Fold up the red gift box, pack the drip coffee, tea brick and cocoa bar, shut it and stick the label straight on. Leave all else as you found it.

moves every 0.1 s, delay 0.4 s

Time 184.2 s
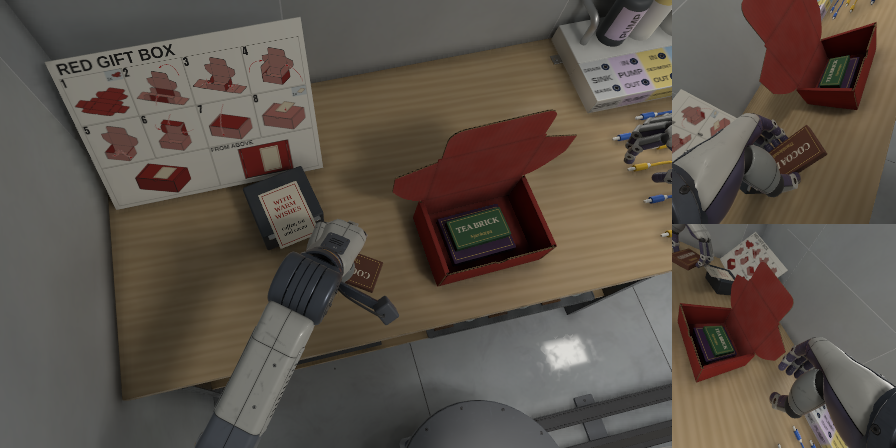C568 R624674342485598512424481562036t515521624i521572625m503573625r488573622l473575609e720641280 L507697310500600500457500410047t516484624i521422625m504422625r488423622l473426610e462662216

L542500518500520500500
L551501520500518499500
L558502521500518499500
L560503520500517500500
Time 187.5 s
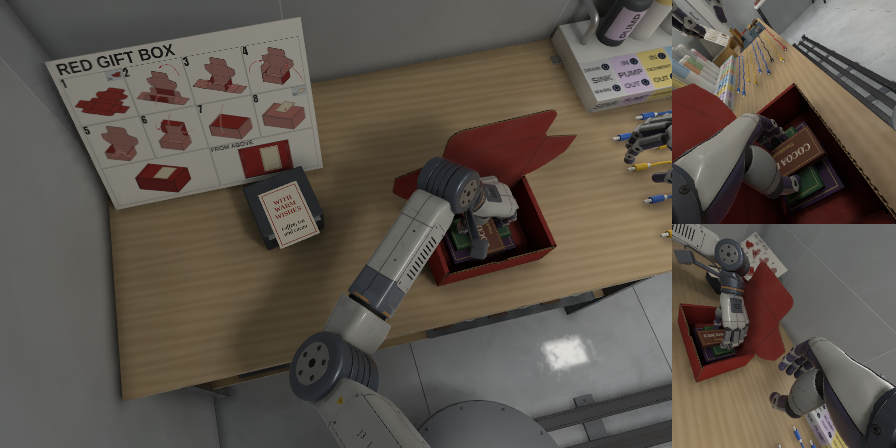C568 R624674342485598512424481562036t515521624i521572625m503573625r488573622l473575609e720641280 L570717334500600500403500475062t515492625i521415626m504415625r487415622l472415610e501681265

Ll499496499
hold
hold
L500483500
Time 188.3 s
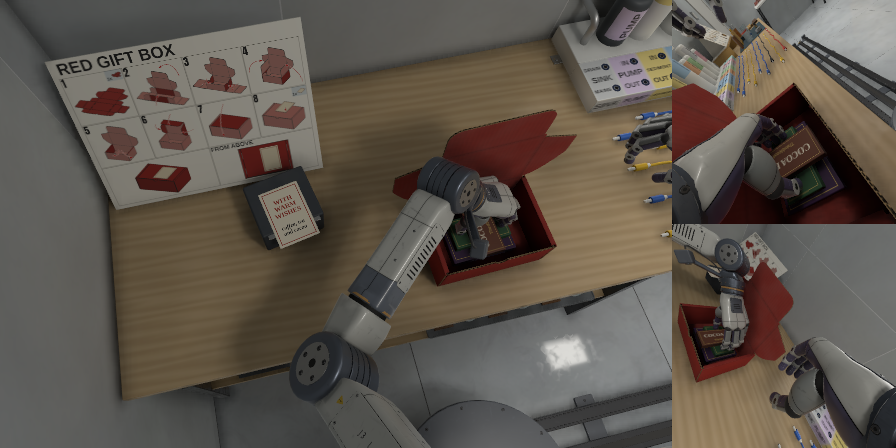C568 R624674342485598512424481562036t515521624i521572625m503573625r488573622l473575609e720641280 L570716334500600500403500475065t515493624i521413626m504413625r487413622l472410609e501681265

L470472488495485497500t500497500i500502500m500501500r500505500l500505500
L463482485494481497500t500499500i500504500m500503500r500503500l500503500
L460487483494481496500t500500499m500501500l500501500
L457490482494481496500t500492498i500506499m500504499
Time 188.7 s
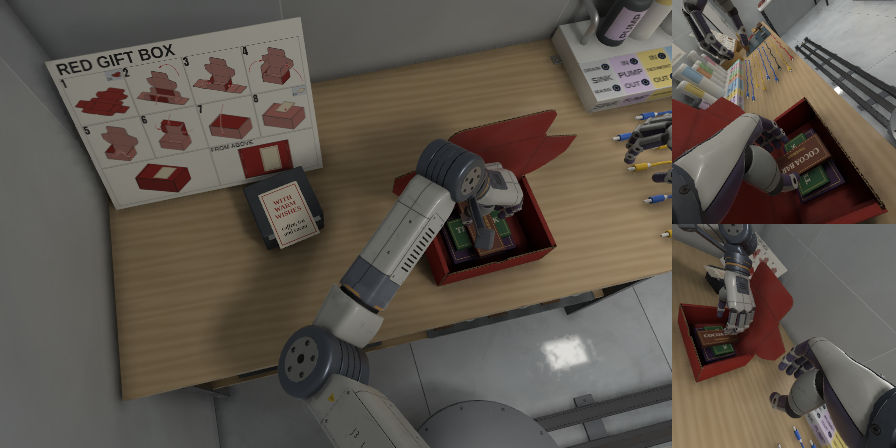C568 R624674342485598512424481562036t515521624i521572625m503573625r488573622l473575609e720641280 L565699332501600499404501470042t515482625i521424626m504425625r487425622l473422609e496675266

L456490482494481496500t500497500i500502500m500501500
L456490481494481497500t500492499i500504499m500502499
L457490481494481497500t500502501i500498500m500500501
L461491483495483497500
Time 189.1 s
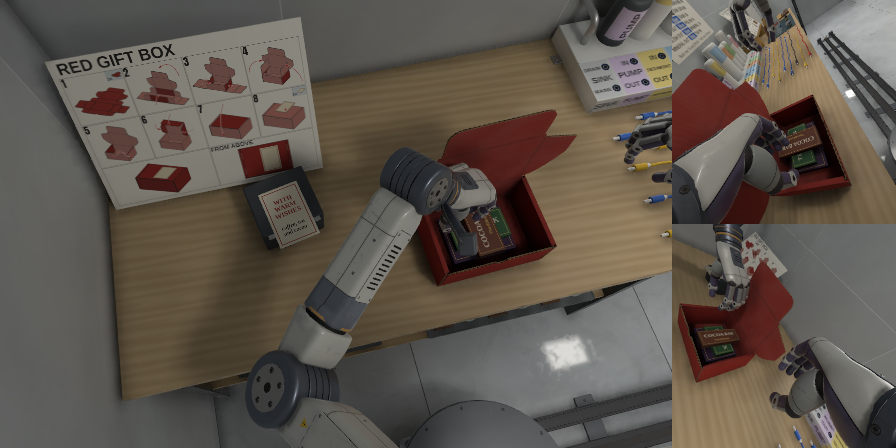C568 R624674342485598512424481562036t515521624i521572625m503573625r488573622l473575609e720641280 L551693326507600493415502448035t515479624i521429625m504428625r487428622l473426609e485675256

L467493486495486497500
L480496491497492498500
L491498497
hold
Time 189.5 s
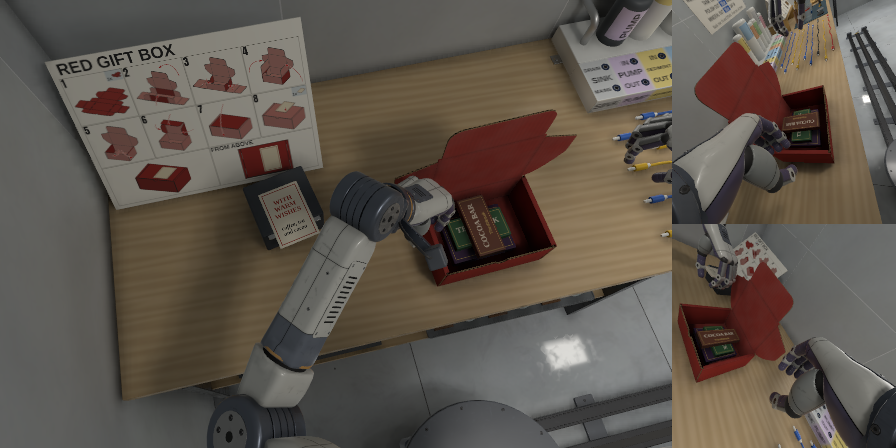C568 R624674342485598512424481562036t515521624i521572625m503573625r488573622l473575609e720641280 L535690320513598488430501429032t515476624i521429625m504429625r487428622l473426609e474672243

hold
L500500500
R500497500e499496501 L500498500
R500491500e500489501 L500492500e499490500
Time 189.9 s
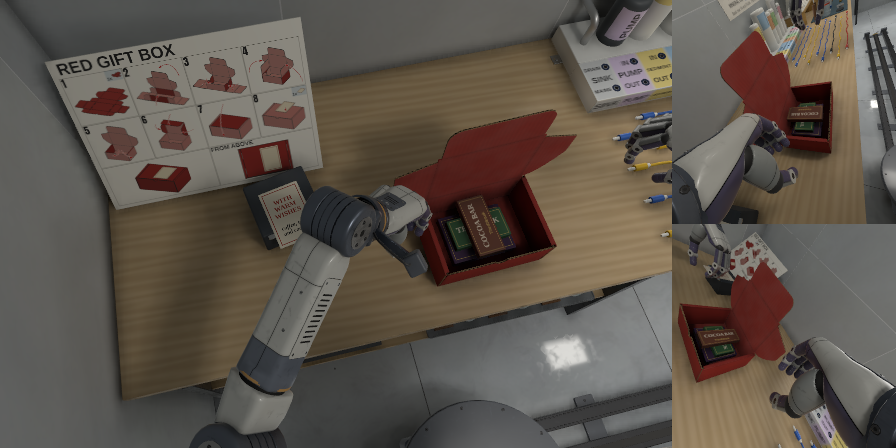C568 R624674342485598512424481562036t515521624i521572625m503573625r488573622l473575609e720641280 L530689317516598487435500424034t515477624i521428625m504429626r487428622l473426609e472671238

R500482500e500481501 L500482500e499482500
R500475500e500476501 L500474500e499476501
R500471500e500475501 L500471499e500474502
R501472500e500475501 L500472500e500475501
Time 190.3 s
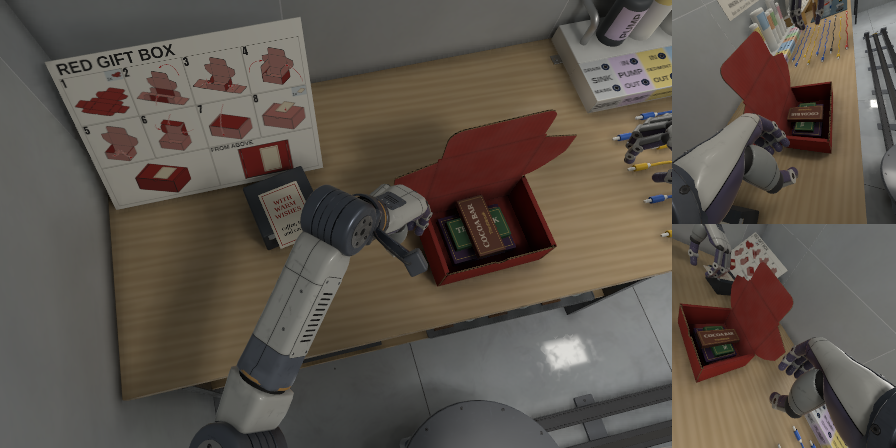C568 R623673342485598512424481562036t515521624i521572625m503573625r488573622l473575609e720640280 L530688317516598487435500424034t515477624i521428625m504429626r487428622l473426609e472670238

R500475500e500476500 L500476500e500476500
R500479500e500476500 L500479500e500477499
R500484500e500478500 L500484500e500479498
Le501488498
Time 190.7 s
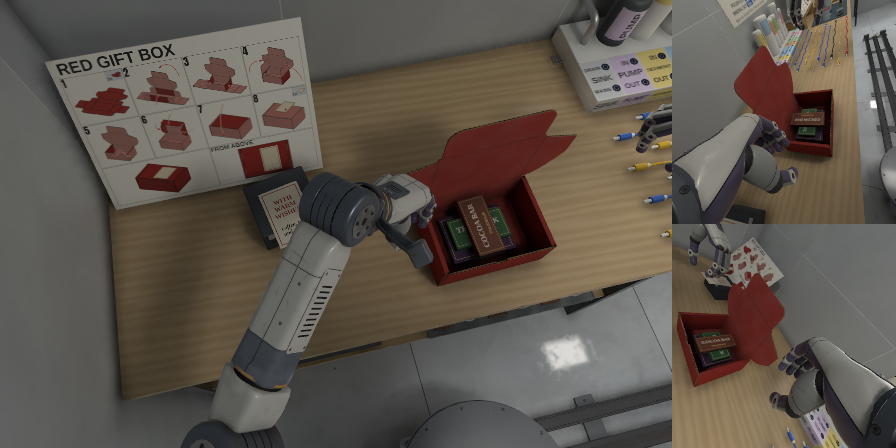C568 R624663342485598512424481562036t515521624i521572625m503573625r488573622l473575609e720631280 L530677317516598487435500424034t515477624i521428625m504429626r487428622l473426609e471660239

hold
hold
hold
hold
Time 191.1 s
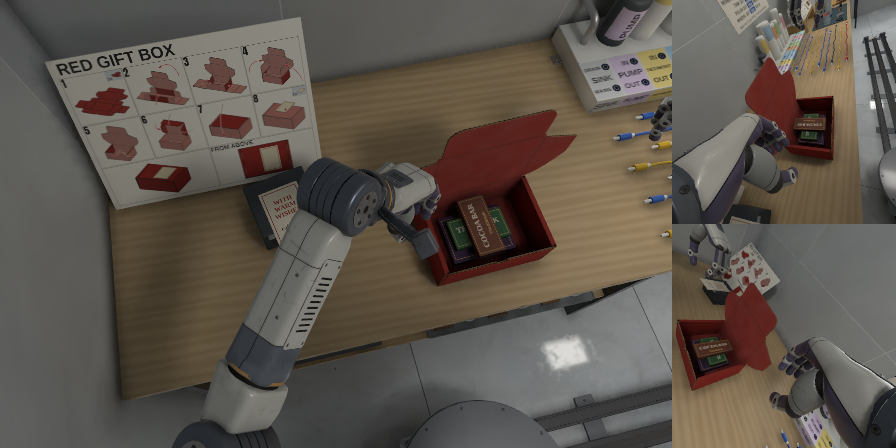C568 R624656342485598512424481562036t515521624i521572625m503573625r488573622l473575609e720623280 L530671317516598487435500424034t515477624i521428625m504429626r487428622l473426609e471653238

R486496511497500496500 L495502501499493497500
R472493522494500492500 L490506501498486494500
R455490531491500489500 L485510503497482491500
R449490531491501488500 L484511503497482490500
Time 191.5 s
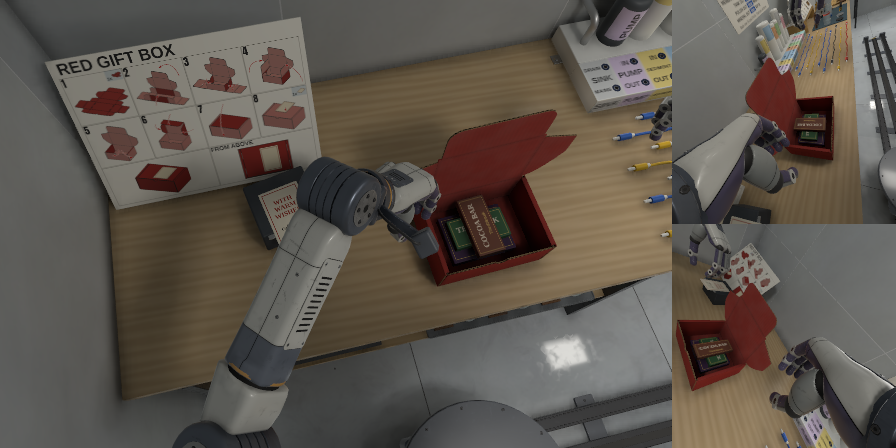C568 R624656342485598512424481562036t515521624i521572625m503573625r488573622l473575609e720623280 L530671317516598487435500424034t515477624i521428625m504429626r487428622l473426609e471653238

R449490524495505492500 L485510503497481490500
R454492515500510497500 L487509501498481491500
R458493506504514503500 L488508501498481491500
R460495501506517506500 L488508501498482491500
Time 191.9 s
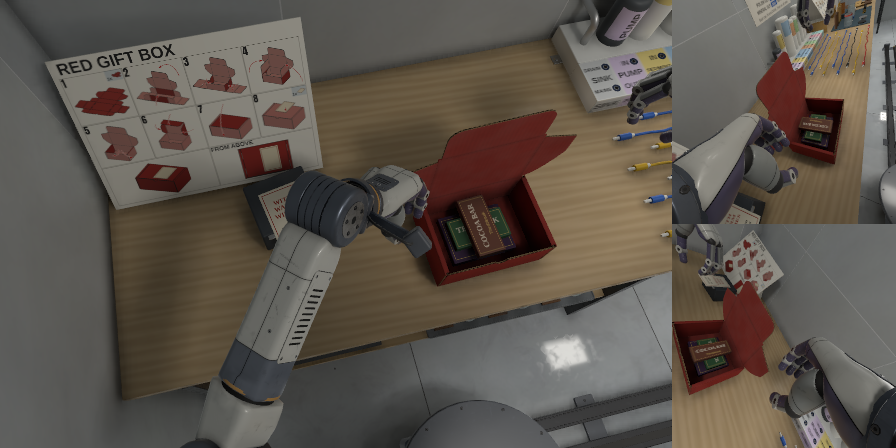C568 R611654351496600502423496563036t515521624i521572625m503573625r488573622l473575609e703627299 L526674318528595488451503413034t515477624i521428625m504429626r487428622l473426609e470654232

R459497497508518507500 L488509503497482491500
R458498495508518508500 L487509503497482491500
R457498493508518508500 L488509504497481491500
R458498492508518508500 L489508504498482491500
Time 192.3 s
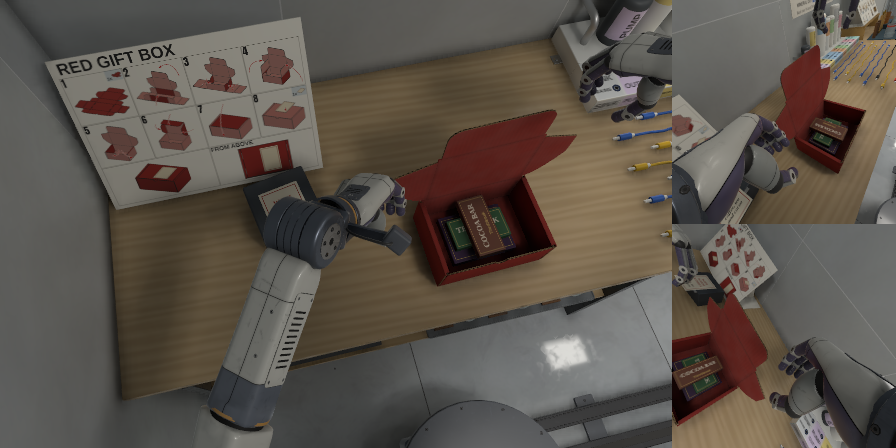C568 R595651355497600504434495575036t515521624i521572625m503573625r488573622l473575609e688628309 L522677319541591493474504404034t515477624i521428625m504429626r487428622l473426609e469656224

R459498492508517507500e457507511 L491508506498482491500
R460498493507517507500 L492508508499482491500
R465498495506515506500 L492509514500481491500
R471499496505512505500 L492509519501481491500
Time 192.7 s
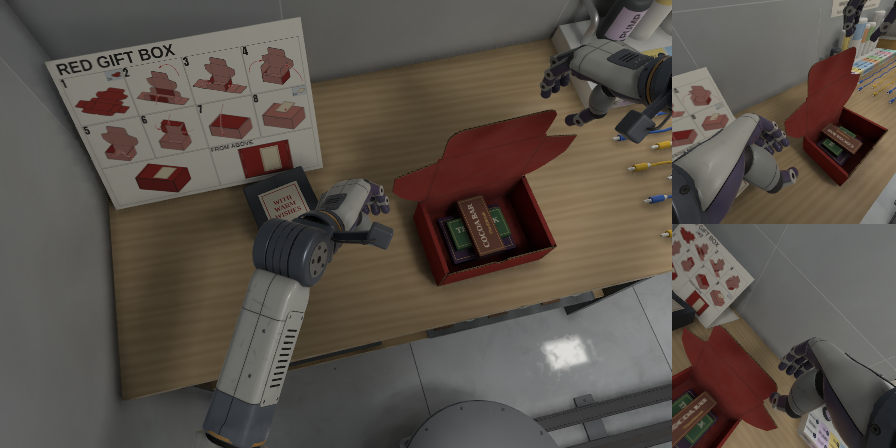C568 R579650354489598516454481587036t515521624i521572625m503573625r488573622l473575609e674633314 L518680321553585501497502400034t515477624i521428625m504429626r487428622l473426609e469658219

R483500497503507503500 L495508525502481491500
L498507527503482491500
R500500500 L501506527503483492500
L501505524503485494500
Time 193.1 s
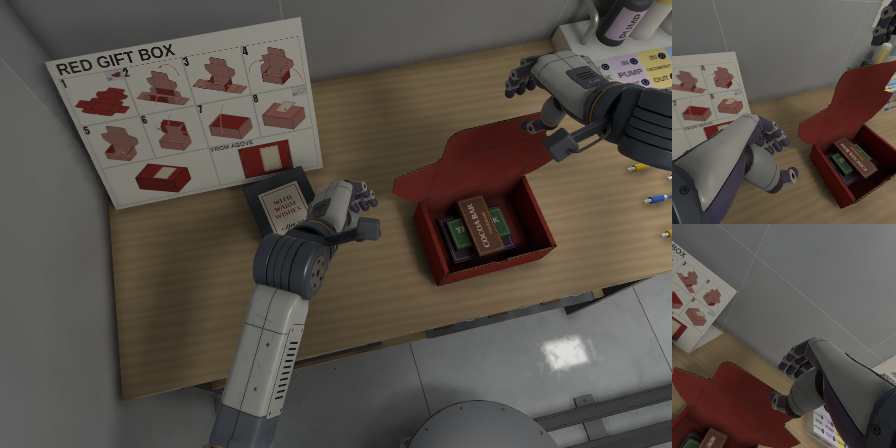C568 R565649352486595526473471592036t515521624i521572625m503573625r488573622l473575609e659635317 L515683326561578514521500402034t515477624i521428625m504429626r487428622l473426609e472662216

L501503515502490496500
L499501507
hold
hold
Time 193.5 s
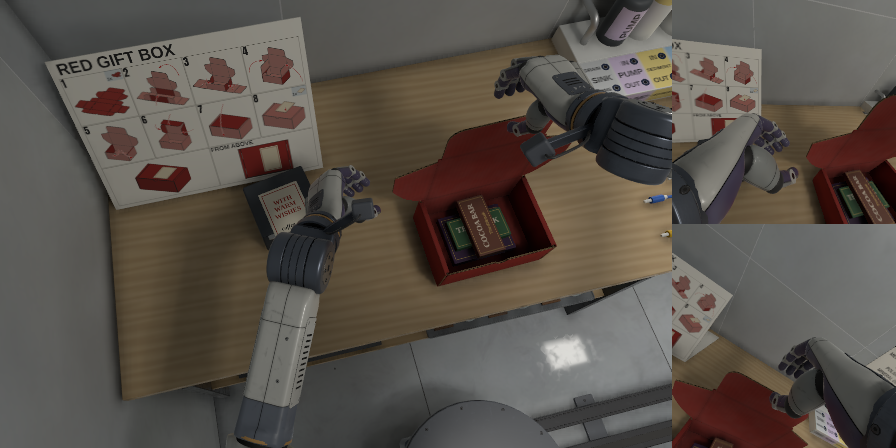C568 R563649352485595528476470592036t515521624i521572625m503573625r488573622l473575609e657636317 L515685336564571530542500409034t515477624i521428625m504429626r487428622l473426609e480669220

hold
L501500500
R500502500501500500500t500505500i500495500m501495500r500494500l500495500
R500514499506500503500
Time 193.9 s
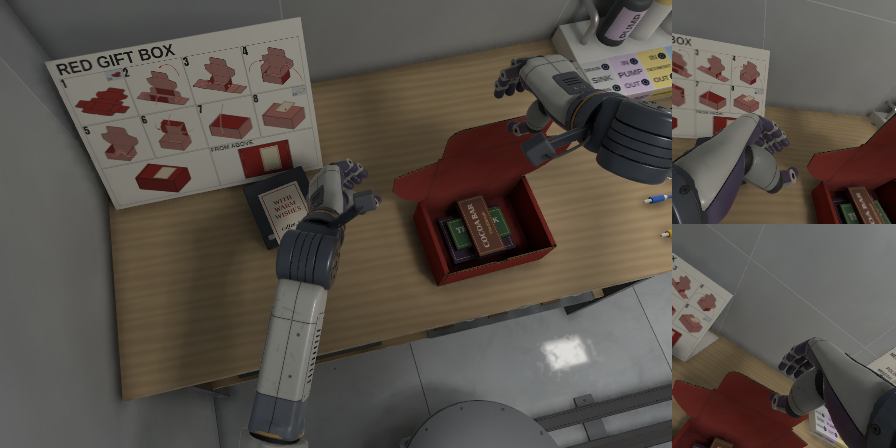C568 R563649352485595528476470592036t515521624i521572625m503573625r488573622l473575609e657636317 L515685338564569533546500411034t515477624i521428625m504429626r487428622l473426609e481671220

R500526498510499505500t500505500i500495500m500494500r500494500
R501530497512498507500t500504500i500495500m500495500r500494500l500495500
R501523497512498507500t500504500i500495500m500495500r500494500e516520489
R502519498512499506500t500504500i500495500m500494500r500494500l499495500e514516490
R501516497511499505500t500504500i500495500m500494500r500494500l500495500e511514491
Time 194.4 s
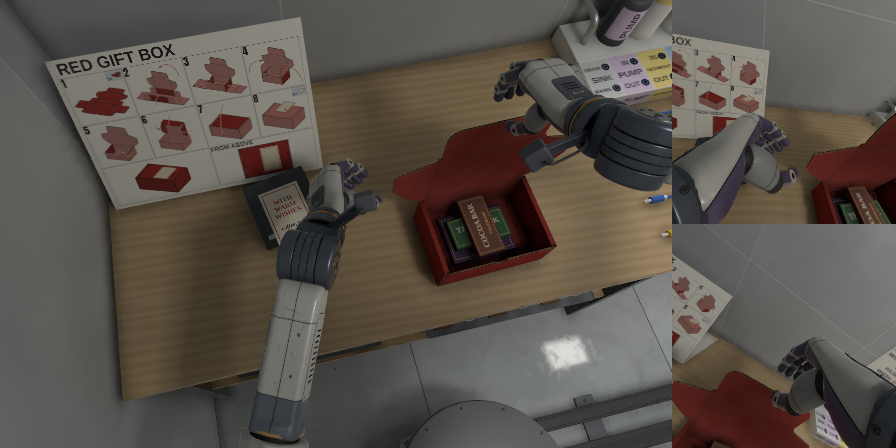C568 R563654352482593533477463590027t515526624i521567625m504568625r488568622l473571609e659639315 L515685338564569533546500411034t515477624i521428625m504429626r487428622l473426609e481671220

R501512498507499503500t500504500i500495500m500494500r500494500l500495500
R500506499503499502500t500504500i500495500m500494500r500494500l500495500
Rt500504500i500495500m500494500r500494500l500495500
R500500500501500501500t500505500i500495500m500494500r500494500l500495500
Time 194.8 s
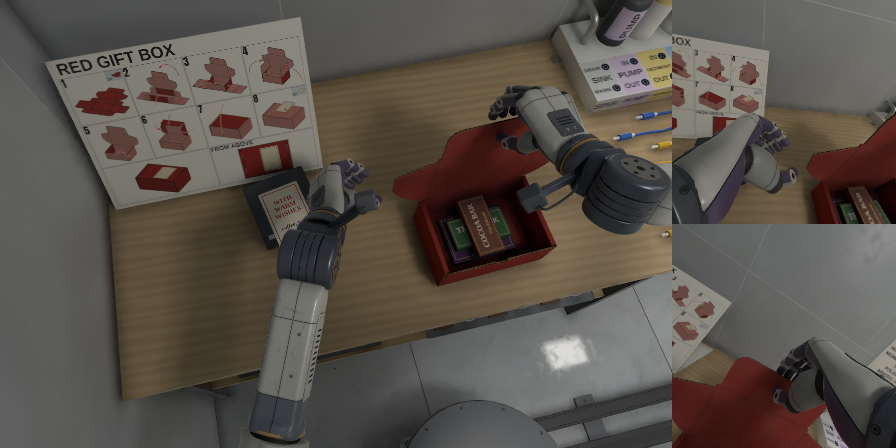C568 R563661351475585547479448583016t515530624i521561625m504561626r488561622l472565609e664646311 L515685338564570533546500411034t515477624i521428625m504429626r487428622l473426609e481671220

R500501501505499503500t500503500i500494500m500495500l500495500
R500502501510498505500t501510497i500495498m500498498r500497499l500495500
R501504502514498506500t502521492i499490495m500497497l500499500
R501505501515498507500t503530486i499485492m500495496l500498499
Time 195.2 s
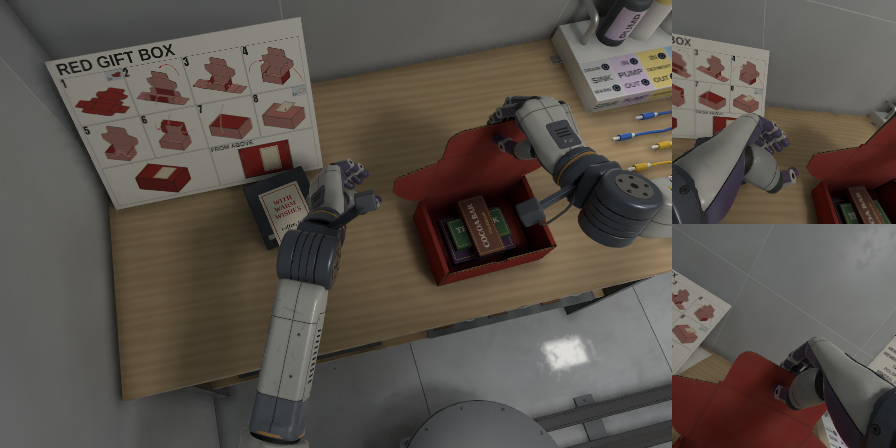C568 R563662351473583549479445581006t515534625i521556626m504554626r488553622l473559609e665648310 L515685338564570533545500411034t515477624i521428625m504429626r487428622l473426609e481671220

R501507499516497508500t503528487i499487494r500499500l501498499e511514489
R502510496517497508500t503526489i499486495m501494498r500498500e511514488
R502513496516497507500m501494497r500497500
R502515498515497506500i499485494m501493497r500498500
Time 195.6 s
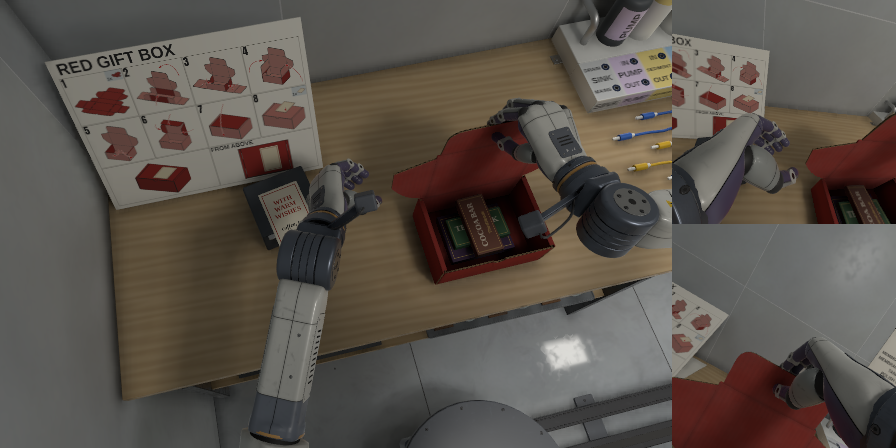C568 R563663352466573560481433572001t515537624i521554625m504551624r488551621l472557609e668652307 L515685338564570533545500411034t515477624i521428625m504429626r487428622l473426609e481671220

R501517501513497506500t503522490i499484493r501496498
R501519502513497506500r501495497
R501523502514496506500
R501527502516496506500t503519491m500491495
